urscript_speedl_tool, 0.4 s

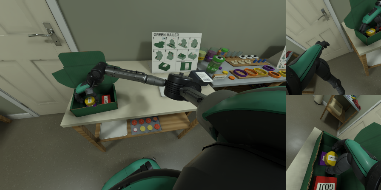R -271 440 328, -1 100 0, -100 -1 -2, 67, tips 15 5 124, 24 87 125, 7 88 126, -10 40 64, -22 40 58. L -472 311 79, 7 98 20, 32 17 -93, 96, tips 16 36 106, 21 -130 107, 4 -130 108, -13 -131 105, -31 -125 83. Base. Head -30 42. Camera 483, 5 75 66, 100 -7 0

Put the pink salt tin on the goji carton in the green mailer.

speedl(in_tool([0.003, -0.001, -0.022, 0.00, 0.00, 0.00]), a=5) # right
rq_move(77) # right
set_thumb([0.000, 0.000, 0.000]) # right
set_index([0.000, 0.000, 0.000]) # right
set_middle([0.000, 0.000, 0.000]) # right
set_ring([0.000, 0.000, 0.004]) # right
set_little([0.000, 0.000, 0.004]) # right
speedl(in_tool([0.000, 0.000, 0.000, 0.00, 0.00, 0.00]), a=5) # left
rq_move(0) # left
set_thumb([0.000, 0.000, 0.000]) # left
set_index([0.000, 0.000, 0.000]) # left
set_middle([0.000, 0.000, 0.000]) # left
set_ring([0.000, 0.000, 0.000]) # left
set_little([0.000, 0.000, 0.000]) # left
set_base([0.000, 0.000, 0.000])
set_head([0.00, 0.00])
